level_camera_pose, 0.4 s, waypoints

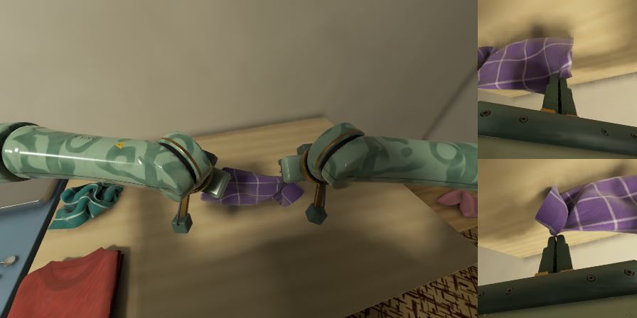R 132 352 337, -6 80 60, -99 1 -11, 2. L -64 351 321, 9 79 61, -91 -17 37, 2. Base. Head 0 42. Camera 1281, 0 67 74, 100 0 0
R533588334494580560401501489002 L484588330509579561409483537002 B500500500 E500500

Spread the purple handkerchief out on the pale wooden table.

R532593326495583555401501489004 L483593322509582556409485538000
